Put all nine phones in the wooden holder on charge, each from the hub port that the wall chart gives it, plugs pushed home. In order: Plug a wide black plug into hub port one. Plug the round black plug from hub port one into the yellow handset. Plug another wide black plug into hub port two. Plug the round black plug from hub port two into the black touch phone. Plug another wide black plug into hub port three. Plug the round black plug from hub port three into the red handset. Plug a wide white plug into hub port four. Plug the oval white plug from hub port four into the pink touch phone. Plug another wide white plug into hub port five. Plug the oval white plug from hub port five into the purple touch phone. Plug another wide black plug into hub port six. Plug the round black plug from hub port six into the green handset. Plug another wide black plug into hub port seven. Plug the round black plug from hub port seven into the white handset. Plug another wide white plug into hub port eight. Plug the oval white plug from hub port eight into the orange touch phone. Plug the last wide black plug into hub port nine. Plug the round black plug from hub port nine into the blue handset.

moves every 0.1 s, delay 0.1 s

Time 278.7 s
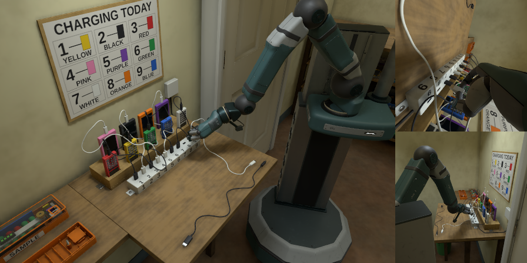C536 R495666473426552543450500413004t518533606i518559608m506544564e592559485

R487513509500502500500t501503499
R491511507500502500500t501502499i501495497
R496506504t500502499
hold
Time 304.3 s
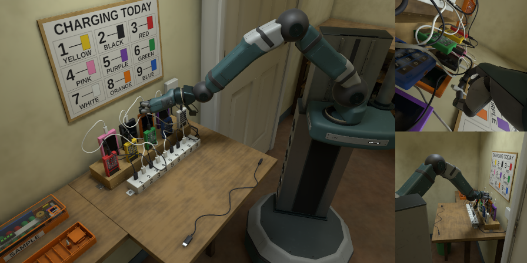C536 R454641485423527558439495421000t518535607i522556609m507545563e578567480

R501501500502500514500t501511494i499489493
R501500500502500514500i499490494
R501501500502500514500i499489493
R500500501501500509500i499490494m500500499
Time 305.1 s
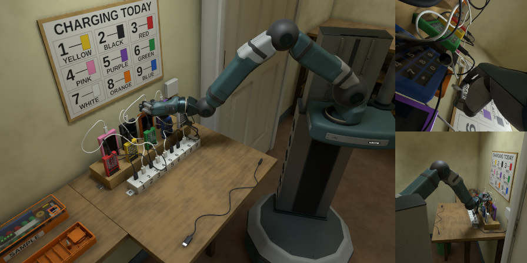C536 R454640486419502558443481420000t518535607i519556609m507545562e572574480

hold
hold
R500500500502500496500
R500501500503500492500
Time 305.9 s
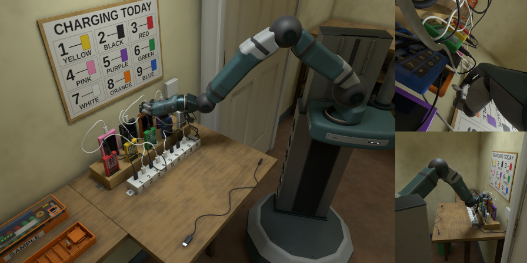C536 R454641486419508558441492420000t517535606i518556609m507545562e574571480

hold
hold
hold
R501501499502500499500
R501503499504500497500
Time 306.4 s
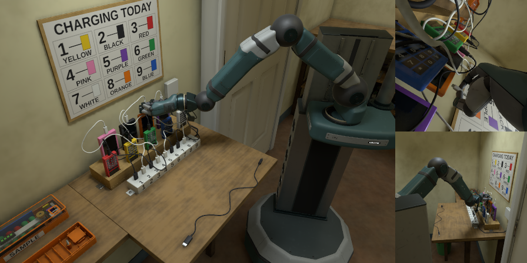C536 R454641486419510558441494420000t517535607i518556609m507545562e575571480

R500504500
R500504500
R500504500500500500500
R500504500
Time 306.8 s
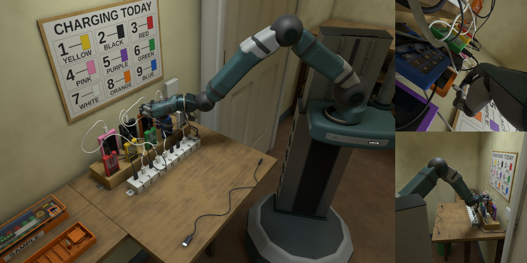C536 R454643486420510559441498419000t517535607i518556609m507545562e575571480

R500504500t502512493i503488492
Rt502514492i503486491
Rt502516491i503484490
Rt503518489i504483488
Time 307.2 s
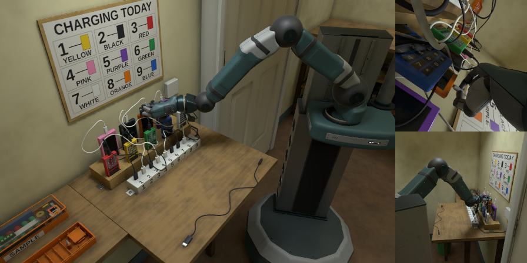C536 R454643486419510559441497419000t517535606i518556609m507545562e574571480

Rt503520488i504481486
Rt503521487
Ri504480486
hold
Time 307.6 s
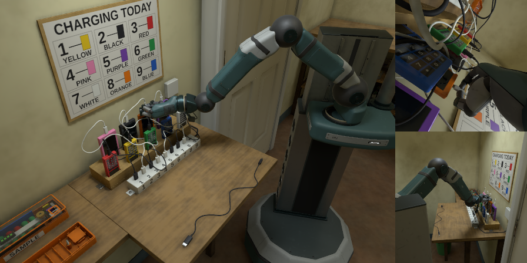C536 R454643486419510558441497419000t517536606i519556609m507545562e574572480

hold
hold
R500504501
R500507501
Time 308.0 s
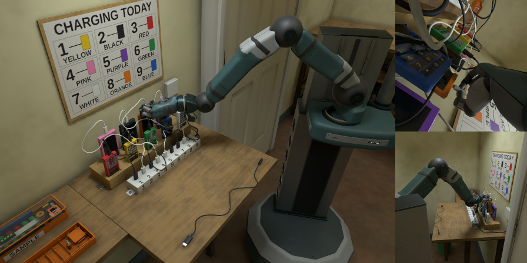C536 R454643486419510558441497419000t517536607i519556609m507545562e574572480

R500509501
R500511501
R501511501
R501511502
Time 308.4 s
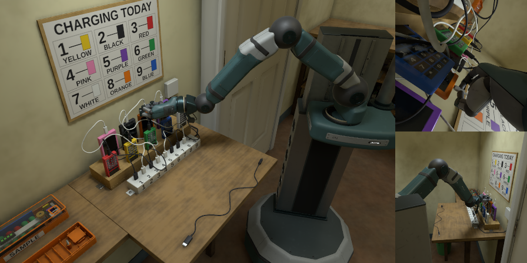C536 R454644486419509559441497419000t515537606i519556609m507545562e574572480

hold
hold
hold
R501506501497500497500
R501503501493501495500
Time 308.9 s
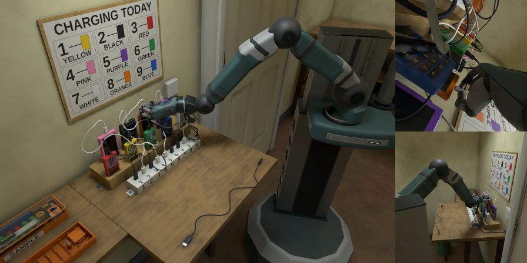C536 R454644486420509559441497419000t514537606i519556609m507545562e573573480

R501501500492501495500
R501500499493501495500
R501503499495501497500
R500507500
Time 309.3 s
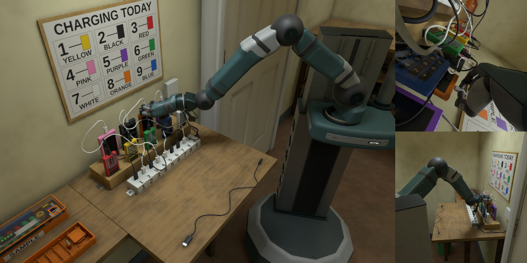C536 R454644486421519558440493421000t514537606i519556609m507545562e575570480

R500511501t506519488i504481486
R501513501t506521487i504479485
R502513501
R501510501
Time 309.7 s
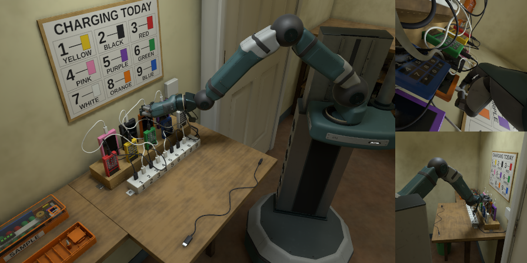C536 R454645486421521558439490421000t514537606i519556609m507545562e575571480

R501510502
hold
R501510501
hold
R501509501t507520487m500500501
R501506501t506514491i503485489m500499503
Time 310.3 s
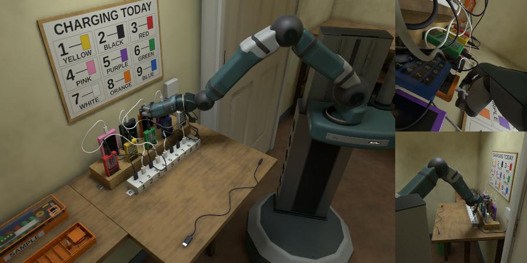C536 R454646486421521558439490421000t513537606i519556609m507545562e574571480

R501502501t505503498i501498495m500498507
Rt504493501i499507499m500500508
R501502500t504491502i499508499m499501507
Rt502490502i498507500m499500506
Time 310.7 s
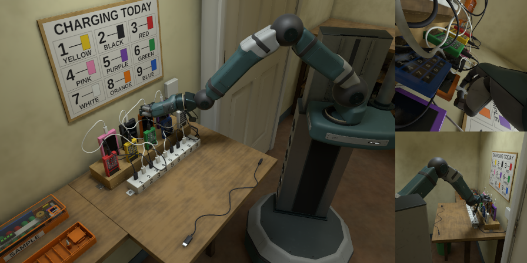C536 R454646487422522558439491421002t517535606i518560608m507544570e575571480

Rt501496500i499505500m500500502
Ri500501500m500500502
Rt500501499i500499500m500500501
hold
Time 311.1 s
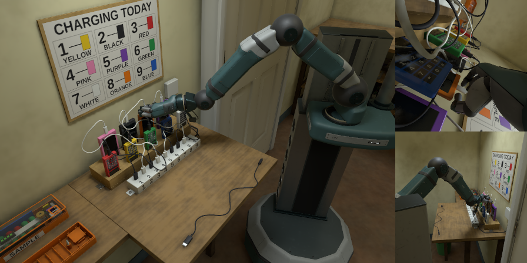C536 R454646487422522558439491421011t518529607i517566608m506544574e575571480

hold
R512493491500499500500t499496500i500504500
R524486481499497500500
R533485471491497497500
R536490467482498494500
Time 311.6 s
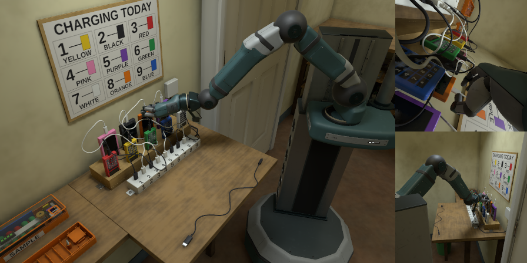C536 R459643483420522556441491420015t517526607i517568608m506544574e578567479

R534497467476499491500
R531503467473500490500
R529506469472502489500
R527509470473503488500
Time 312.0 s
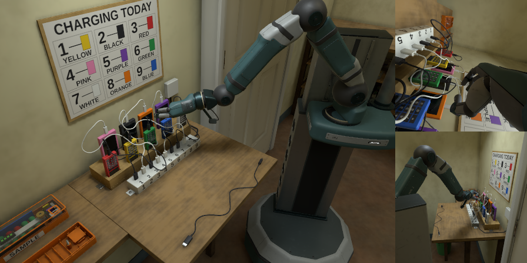C536 R473642469423547544440473425016t517525607i517569608m506544574e589557475

R525511472474504488500
R523514472473505487500
R521515474474506487500
R520516474475507487500
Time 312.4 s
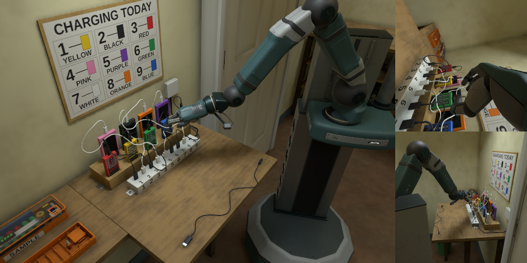C536 R485648456436573524430457442016t517525607i517569608m506544574e594554473

R521516475475507486500
R521516474475508486500
R521517475476509486500
R521519474476510486500
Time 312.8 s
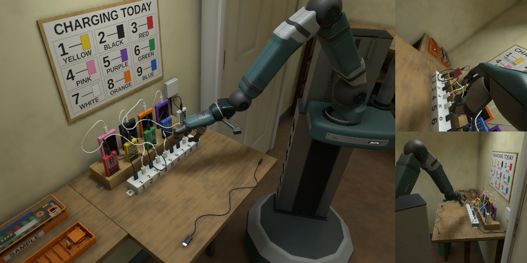C536 R494655445453588500417456467016t517525607i517569608m506544574e596553471

R519520475477511485500
R518522476478511485500
R516524479478513485500
R514526481479514485500
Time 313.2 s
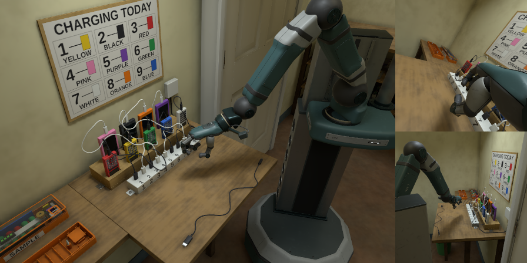C536 R503664434470592475405468494016t517525607i517569608m506544574e595554467

R511524483482513486500
R510522485485511488500
R508518489488509491500
R506512492492507493500
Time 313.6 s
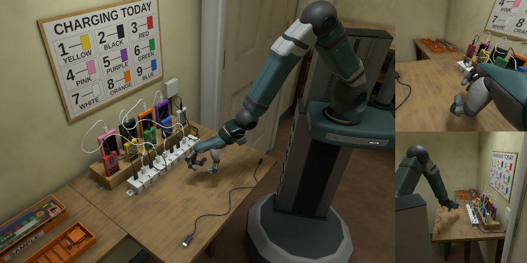C536 R508674426482587454402489518016t517525607i517569608m506544574e590558463

R503506496496504496500
R501502498
R501501500500500500500
R500500500
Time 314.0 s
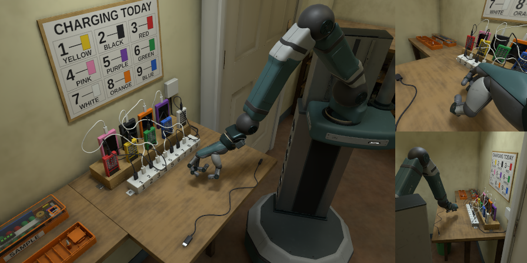C536 R510677424484584449403497525016t517525607i517569608m506544574e589560462

hold
B508500500
B522500500
R500501498 B538500500
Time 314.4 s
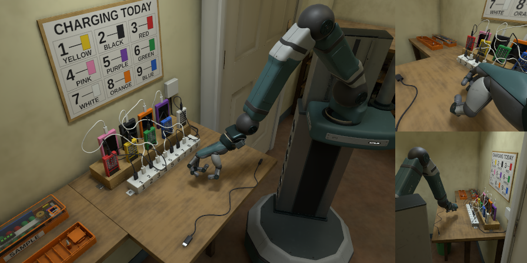C536 R510677423484584449403497525016t517525607i517569608m506544574e589560461

B550500500
B556500500
B557500500
B553500500
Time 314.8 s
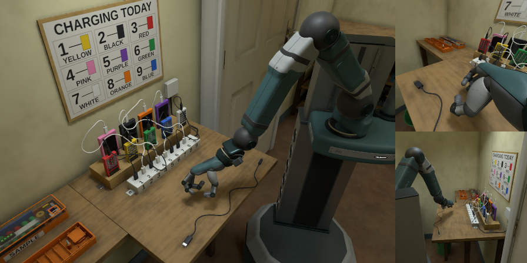C536 R505677401484584449403497525016t517525607i517569608m506544574e585560442

B543500500
B529500500
B514500500
hold
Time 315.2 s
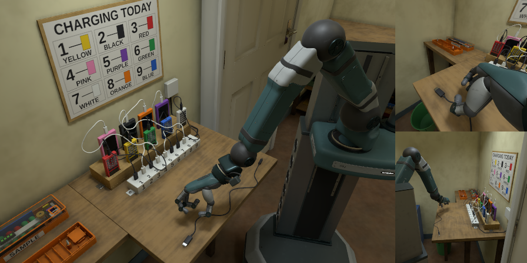C536 R502678385485585449403497525016t517525607i517569608m506544574e581560424

hold
hold
hold
hold
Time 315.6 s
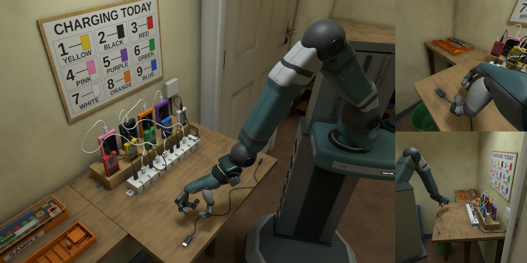C536 R502677385484584449403497525016t517525607i517569608m506544574e581560423

hold
R498508489499499500500
R496516479497499499500
R495520476497499499500
R496517479497499499500
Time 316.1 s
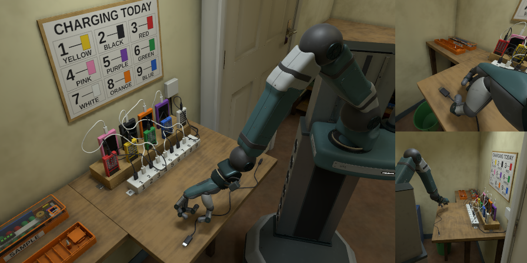C536 R501681381485584447403498524016t517525607i517569608m506544574e578563421

R498513483
R498511487498499500500
R498509491
R499508495
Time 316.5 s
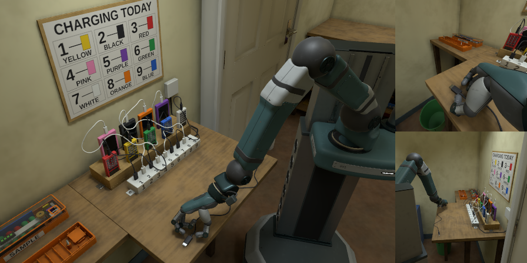C536 R500687373487582444403500523016t517525607i517569608m506544574e574569416

R500506498
R500505499
hold
hold
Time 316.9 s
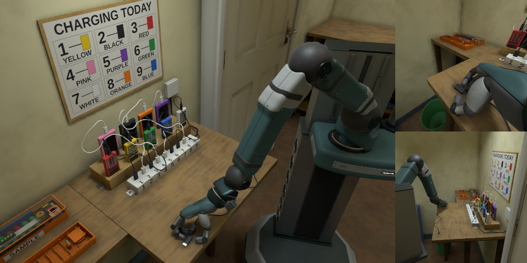C536 R499689372487582444403500522016t517525606i517569608m506544574e573571415

Rt500505500i500495500
hold
Ri500495500
Ri500495500
